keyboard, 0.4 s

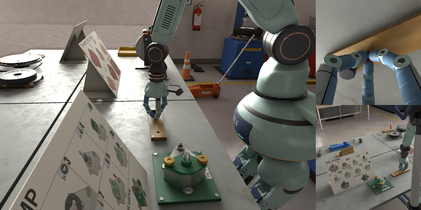R 3 422 758, 0 100 1, -76 1 -64, 6, tips 0 -10 146, 9 5 145, -11 6 146. Base. Camera 456, 1 45 90, 100 -2 0

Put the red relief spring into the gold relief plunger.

> r23 x6 index -1 0 0 middle 0 -1 0
